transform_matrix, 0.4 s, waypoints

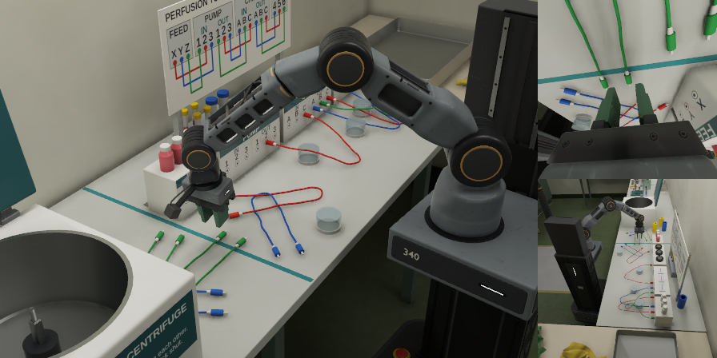R 340 -442 75, -19 -3 -98, 15 -99 0, 27. Base. Camera 1169 426 903, -65 -55 -53, -64 77 -2
matrix: 0.969 0.155 -0.190 0.340 0.151 -0.988 -0.032 -0.442 -0.193 0.002 -0.981 0.075; gripper: 0.027
base: 0.000 0.000 0.000

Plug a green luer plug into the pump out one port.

matrix: 0.972 0.144 -0.186 0.332 0.140 -0.989 -0.034 -0.444 -0.189 0.007 -0.982 0.012
base: 0.000 0.000 0.001
